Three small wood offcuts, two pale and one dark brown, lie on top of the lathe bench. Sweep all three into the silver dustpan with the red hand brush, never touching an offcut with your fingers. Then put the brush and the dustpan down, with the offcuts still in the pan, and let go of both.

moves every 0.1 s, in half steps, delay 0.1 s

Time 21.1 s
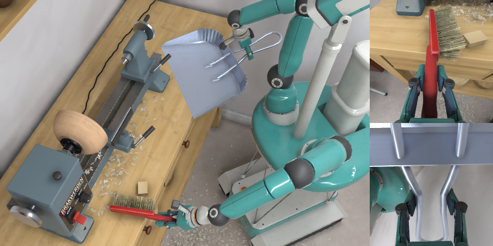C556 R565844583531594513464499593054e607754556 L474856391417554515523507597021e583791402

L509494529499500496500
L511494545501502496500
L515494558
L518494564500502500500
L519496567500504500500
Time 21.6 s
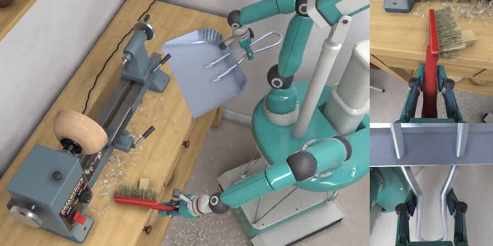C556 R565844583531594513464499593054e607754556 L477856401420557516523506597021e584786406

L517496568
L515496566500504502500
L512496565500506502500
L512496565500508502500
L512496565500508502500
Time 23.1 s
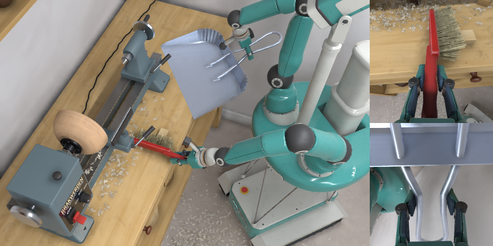C556 R565844583531594513464499593054e607754556 L487856456426558534546507589021e584775424

L508496556502518501500
L508498556504518499500
L509500553508520498500
L509502551510522498500
L506502550509524496500
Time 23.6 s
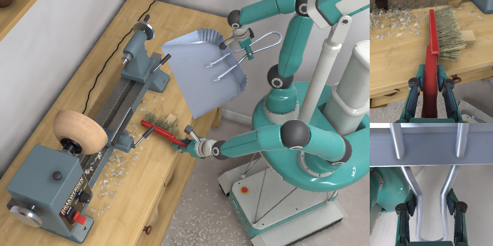C556 R565844583531594513464499593054e607754556 L490857471434557549561503579021e581776428

L506502550507526496500
L505502546503526497500
L507502544503524497500
L504502542504524499500
L504502542502526500500
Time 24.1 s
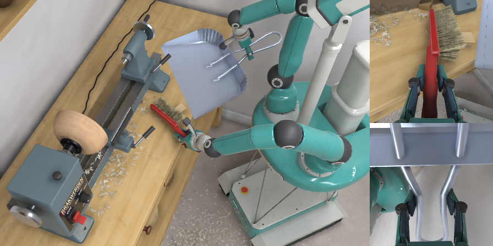C556 R566844583531594513464500593054e607754556 L491857483449557565578498563021e576779431

L506502542500526500500
L508502541500526500500
L511500543502524500500
L515496544502522500500
L522492546499520504500
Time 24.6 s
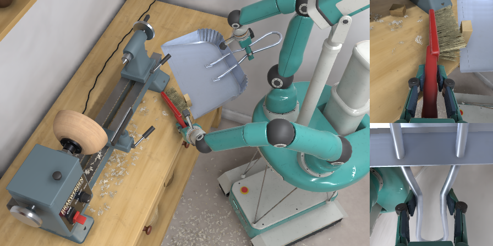C556 R566844583531594513464500593054e607754556 L493857494466557575590498543021e571783435

L526490547498518509500
L530488544497516511500
L531486540497514513500
L526488531497510513500
L519492520498506509500
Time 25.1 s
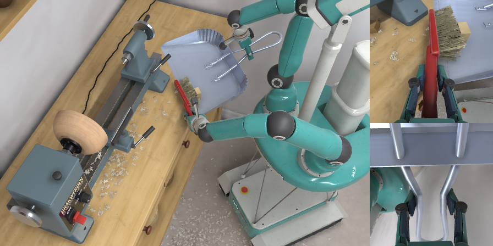C556 R566844583531594513464500593054e607754556 L501855506473558577596507528021e572781441

L511494510
hold
L500496500
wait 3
L500494500
hold
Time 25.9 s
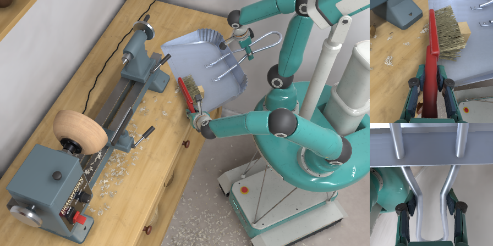C556 R566844583531594513464500593054e607754556 L503855508473558577596510526021e574780442

hold
hold
L492494494503498497500
L482494484504498493500
L467496465505494488500
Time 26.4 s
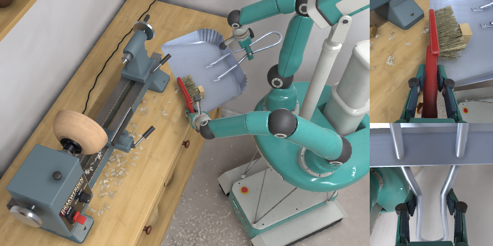C556 R566844583531594513464500593054e607754556 L501854507473558577596508527021e573780442

L456494449507490486500
L457496435508486490500
L461500425505482495500
L462500421503478497500
L458500422502474500500
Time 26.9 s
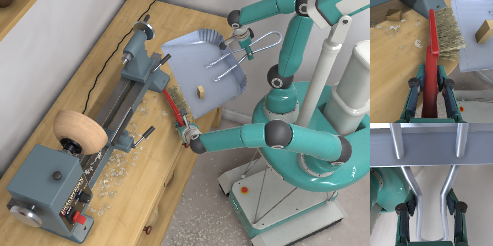C556 R565844583531594513464500593054e607754556 L490854491469557576592497539021e570786435

L450498430497472505500
L439494445494472508500
L430492466492474508500
L426492485492476508500
L429492505495480505500
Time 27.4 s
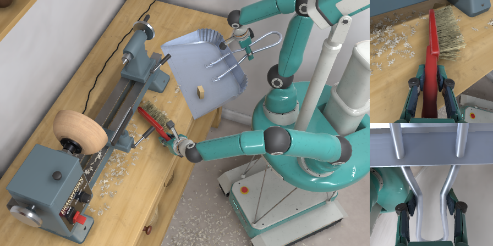C556 R565844583531594513464500593054e607754556 L476855476451559564580503559021e569789431

L437492520497484503500
L446492530498488500500
L452494537500492500500
L460496539500496502500
L466496537500496502500
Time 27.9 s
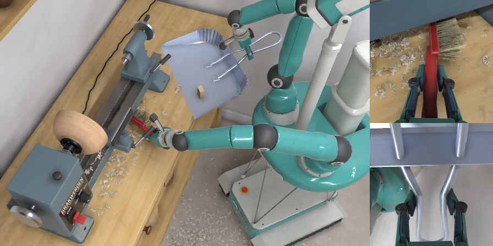C556 R565844583531594513464500593054e607754556 L458854482442561554571506570021e561798440

L480494534
L491494531502502501500
L500494525503504503500
L504496517500504502500
L505496511500504502500
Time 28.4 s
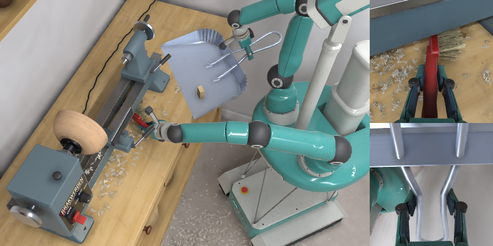C556 R565844583531594513464500593054e607754556 L454854490442560554571506570021e558804447

L503496505
hold
hold
hold
hold
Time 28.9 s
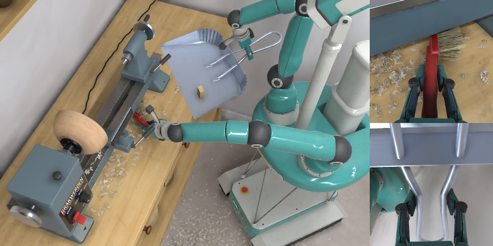C556 R565844583531594513464500593054e607754556 L455854491442560555572506569021e558804447

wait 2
L503496505
L506496509500504502500
L510494514500508502500
L512494516502508500500
L515496519502512500500
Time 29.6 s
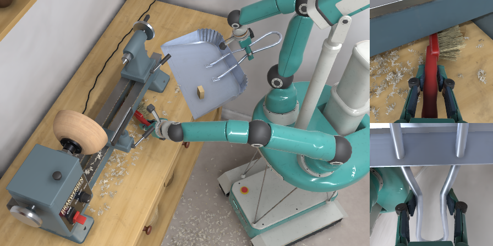C556 R565844583531594513464500593054e607754556 L456854493444560557574507567021e558803448

L517496516500516502500
L517496510500516502500
L517494502502516500500
L517494496502518500500
L518494489502518500500
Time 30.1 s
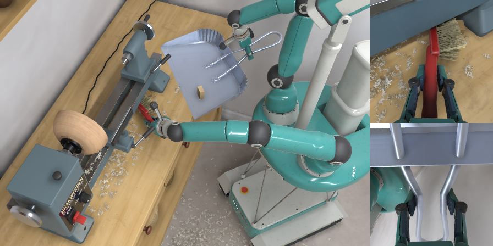C556 R565844583531594513464500593054e607754556 L460854496452560564583506556021e558804447

L519496485502516500500
L520498483503516497500
L520498483505516495500
L520500483505514495500
L517502487503510497500
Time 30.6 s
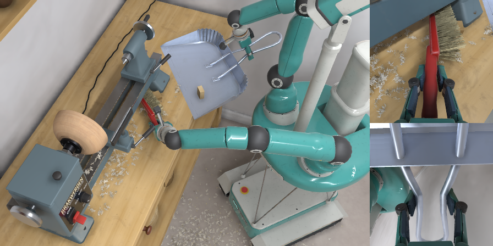C556 R565844583531594513464500593054e607754556 L465854492465560572591503541021e556807444

L514500490502506500500
L509498494502504500500
L503496497
hold
L502496500502500500500
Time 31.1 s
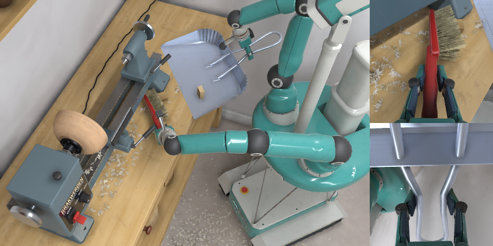C556 R565844583531594513464500593054e607754556 L468855489471560574593500536021e556808442

hold
hold
hold
hold
L504496499502502500500
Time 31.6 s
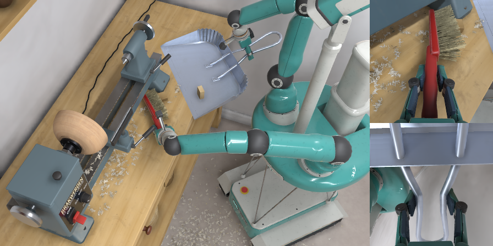C556 R565844583531594513464500593054e607754556 L468855489471560575593500536021e556808441

L510496498
L520496497501502498500
L529496499503502497500
L536498503
L543500506504498499500
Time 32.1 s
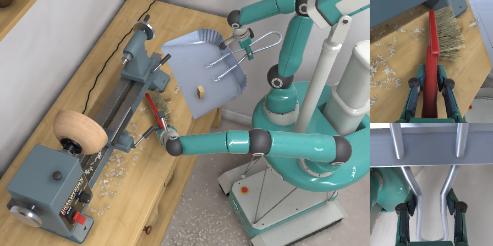C556 R565844583531594513464500593054e607754556 L472855489474560576594498535021e558804440

L546500509504496499500
L549500513502496501500
L549502516502498501500
L550502518504498501500
L546500519
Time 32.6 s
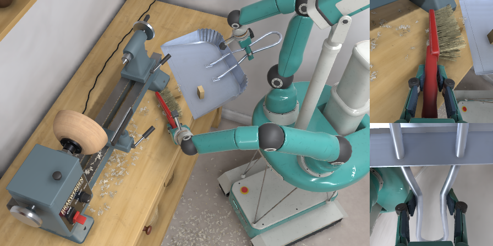C556 R565844583531594513464500593054e607754556 L485856492471558576593497538021e566791436

L545496524
L543494531
L537494534499502502500
L532494535496504507500
L528492538496506509500
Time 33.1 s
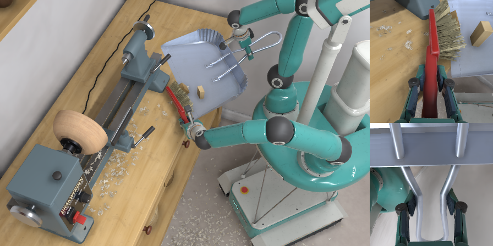C556 R565844583532594513464500593054e607754556 L496856499469557576592498539021e572783437

L524490537497506511500
L523490535497508511500
L520490532498510509500
L517492525500508506500
L510492516501504504500
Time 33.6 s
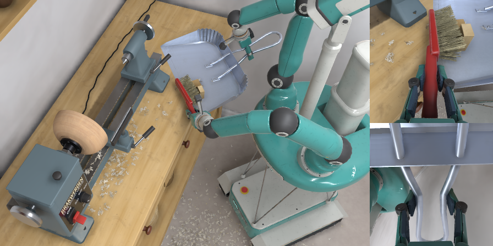C556 R565844583532594513464500593054e607754556 L503855509469558576594508532021e575778443

L506494509501502504500
L503496503500502502500
hold
hold
hold
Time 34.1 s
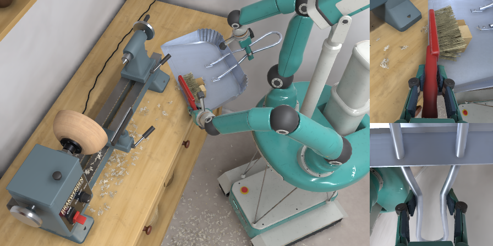C556 R565844583532594513464500593054e607754556 L505854511470558576595510530021e575778444

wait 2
L494494493502500500500
L486492487503500497500
L474490471504500493500
L465492457504500491500
L458496440505496488500
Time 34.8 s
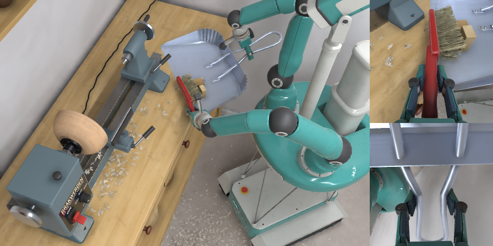C556 R566844583531594513464500593054e607754556 L501854508472558577595507529021e574779442

L457500426507490488500
L460502413506482492500
L465500408503476497500
L469496411500472500500
L473492416500470502500
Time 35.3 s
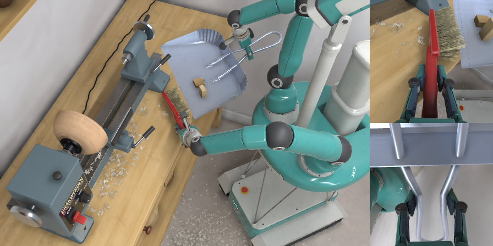C556 R565844583531594513464500593054e607754556 L490854487468557575591497541021e571785432

L472490420501468504500
L471490425499468504500
L469492425499468502500
L465492426500468500500
L461494427502468501500
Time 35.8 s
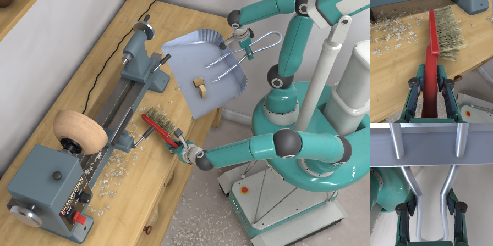C556 R565844583531594513464500593054e607754556 L482853465446557561575500567021e575783424

L457494428500468502500
L454496431500468500500
L450496438500468502500
L439496447500468502500
L432494457500468502500
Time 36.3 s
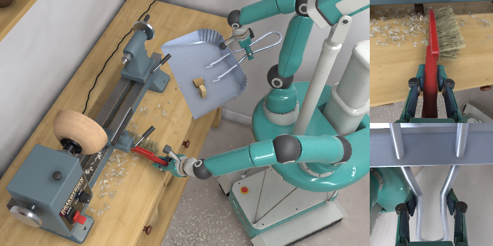C556 R565844583531594513464500593054e607754556 L469853446430558542551499586021e574786421

L425494473500472502500
L424494484500478502500
L427492498500484502500
L434492508500488502500
L446494514500492502500
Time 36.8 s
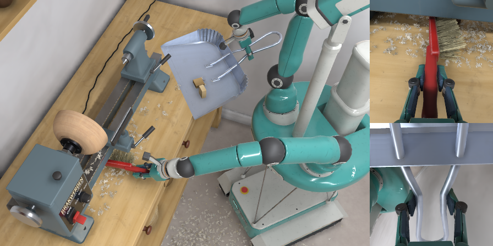C556 R565844583531594513464500593054e607754556 L450853438422558524529499596021e564798426

L456494515501496504500
L468494512
L481494507500498502500
L491494504
L499494502499500502500
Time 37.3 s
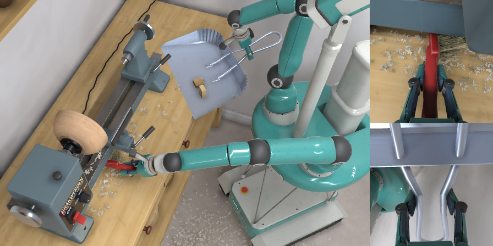C556 R565844583531594513464500593054e607754556 L439853441421558521524499597021e557812433

hold
hold
L500496502501500504500
L501494504
L502492510499504504500
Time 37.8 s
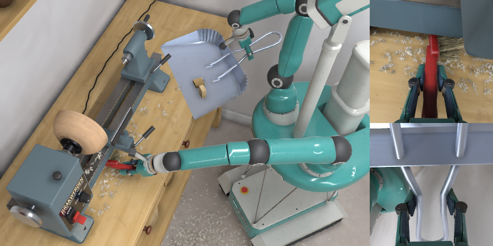C556 R565844583531594513464500593054e607754556 L439853441420557520524499597021e557811434

L505492519499508504500
L507494529501510504500
L509496535500512502500
L506494532500512500500
L506496523500508500500
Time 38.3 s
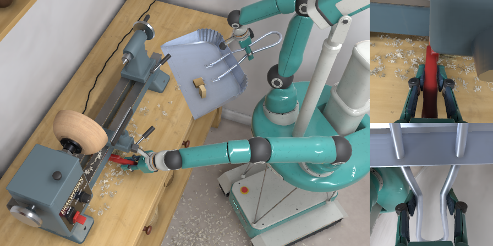C556 R565844583531594513464500593054e607754556 L440852447421556526531500595021e557809434

L503498512
L501498504500502500500
L500498500
L500500500500500498500
L500496500500500502500
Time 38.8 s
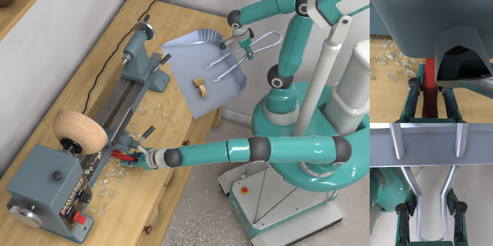C556 R565844583531594513464500593054e607754556 L441853450423557529535500594022e557809435

L500492502
L500492498501498504500
L499492494
L496494484503494503500
L492494475502490501500
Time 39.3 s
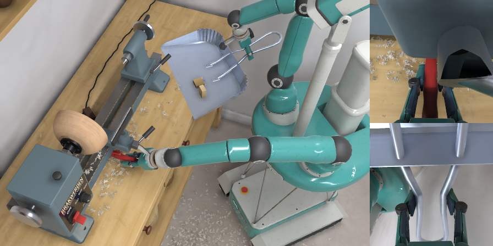C556 R565844583531594513464500593054e607754556 L441852450422556528535500594021e557809435

L490494469500488502500
L488496470499488502500
L493496479500492502500
L496494491500496502500
hold
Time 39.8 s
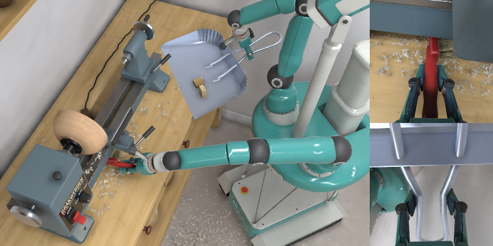C556 R565844583531594513464500593054e607754556 L438853443420556521525500597021e556812434

hold
L500496502
hold
L502496500
R504496501500504500500 L508494498500498500500
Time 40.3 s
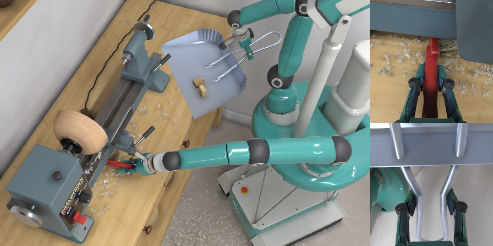C556 R565844583531594513464500593054e607754556 L438852442419556521525500597021e556812434

R507496504500508498500 L516494498
R511496510500514500500 L535496499500498500500
R514498513500520500500 L551498498500496498500
R513496519500524500500 L567496496500494498500
R510496524500526500500 L578496499500492500500
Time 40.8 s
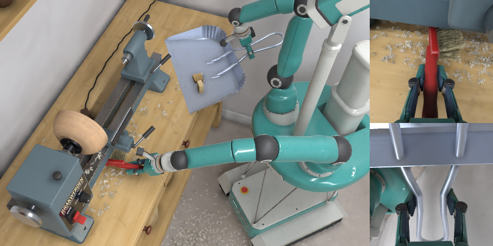C556 R568844585533594509475500597054e606754554 L447853441420557518521500598021e561801431

R507498529500526500500 L583498504500492500500
R508496533500524500500 L584498508502492500500
R515496533500524500500 L583500512500492500500
R525496533500524500500 L582500521500494502500
R538498528500526500500 L578500532500496502500
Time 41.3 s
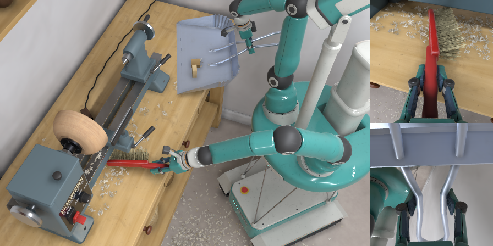C556 R571844594534594500499500600054e599753553 L470853443418557511513500599021e576782427

R544498520500524500500 L574498541500496502500
R536496512500524500500 L566500551
R520496507500524500500 L560502559500498502500
R492496502500522498500 L551504565
R467498498500518498500 L544504567
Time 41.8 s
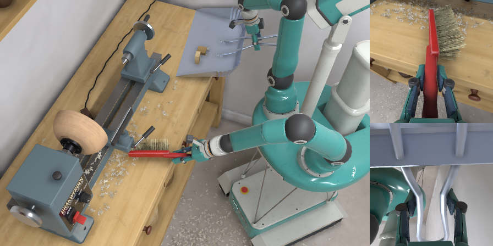C556 R579844598533594492523500597054e594753550 L489854456417555508509500600021e584772431

R448498499500514500500 L535506565
R442498498500512500500 L530508561500500502500
R446498497500510502500 L524510556
R454498499500508502500 L520508548
R469496500 L518508539
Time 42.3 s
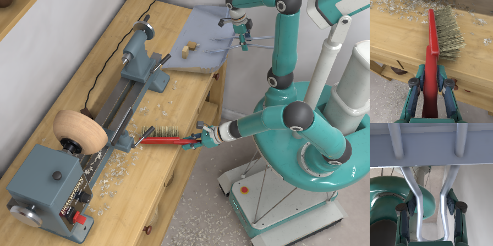C556 R565844597532594489534500594054e591754559 L497857472417555508509500600021e585770441

R485496500 L514508532500500502500
R496496499 L510506522
L507502513
L504500507
R500498500500500500532 L501500504500500500522
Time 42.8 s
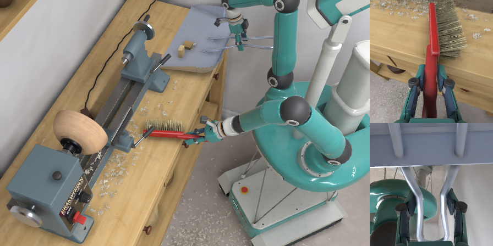C556 R561844597532594488535500594054e589755561 L500859479417555508509500600022e583770447

L500498500
hold
hold
hold
hold
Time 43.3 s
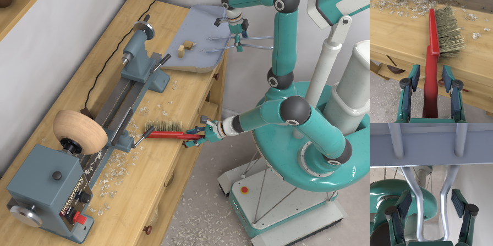C556 R561844597532594488535500594083e589755561 L500859479416554508509500600044e583770447

hold
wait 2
R499488502 L504490501
R493474504 L508480500
R486458503 L514466499
R480446501500500502463 L518454498
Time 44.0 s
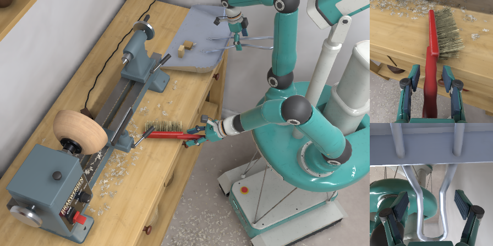C556 R560842597532594488535500594086e590755561 L501858479416554508509500600044e585769447

R471448484501500506500 L519448493
R464460464504498509500 L519448485
R460480438508496515500 L510458465500500502500
R457498418509494520500 L500472442501500506500
R458506405508494525500 L490484420500500506500
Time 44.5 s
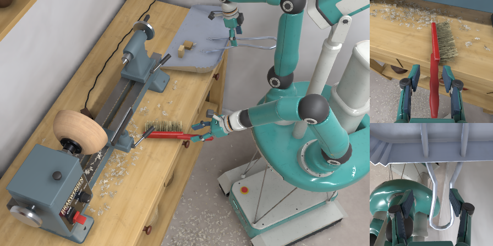C556 R552831590526596492534498594062e596754559 L505845475416554508509500600044e596762442

R460508399507496527500 L485492409500500506500
R462512398505496528500 L484494403500500508500
R462512398505494528500 L484494403500500508500
R460512399503494530500 L482494403502498508500
R460512399503494530500 L482494405502498508500
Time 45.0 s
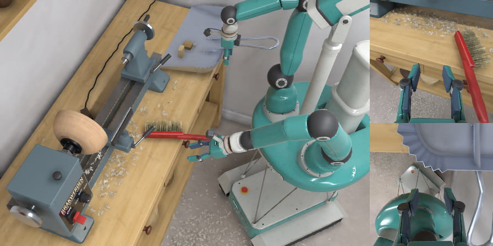C556 R541834563502600502529498596049e609757566 L502843450413548508509500600044e600764427

R462510396503492530500 L487496415500500508500
R464508396503492530500 L489496431500500506500
R465506395503492530500 L493496456
R467506395504492532500 L497496478499500502500
R470508396504494532500 L498498490
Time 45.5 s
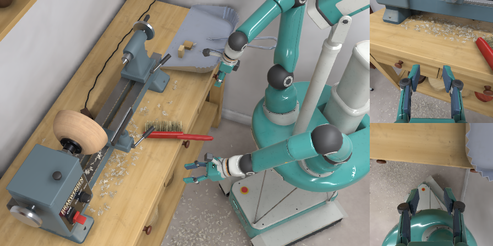C556 R530836535474596506522500597049e599760575 L498842429410543508509500600044e601767417

R471510394504494532500
R473512393504492532500
R477514392504490534500
R478520394506492533500
R478526396506492532500
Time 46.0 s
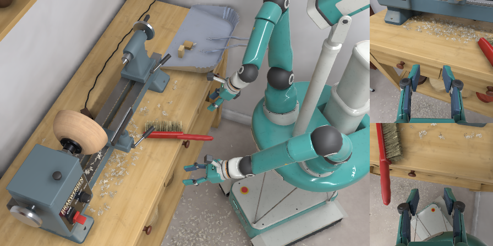C556 R523839506445583509516500599049e578756559 L498843428410542508509500600044e601767417

R482530402503490530500
R486532411501490529500
R492528428500492523500
R496520450500494515500
R498510474500496508500
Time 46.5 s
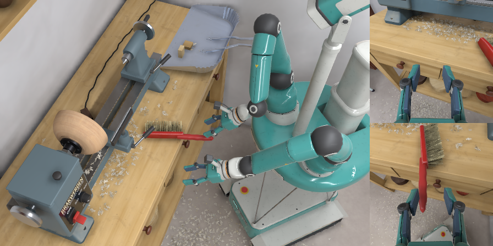C556 R518847481425566507509500600049e568758527 L498843428410542508509500600044e601767417

hold
hold
hold
R500504502
R500512500
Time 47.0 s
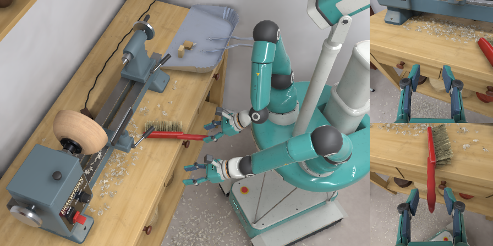C556 R518849477422563506508500600049e567759523 L498843428410542508509500600044e601767417

R500522500
R498530500
R498530500
R500524500
R500512500
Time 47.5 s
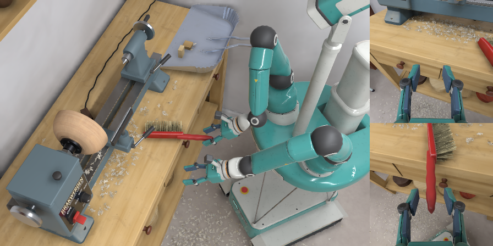C556 R517855477422563506508500600049e564761518 L498843428410542508509500600044e601767417

R500504500
hold
hold
R500496502500502500460
R500496502500502500460
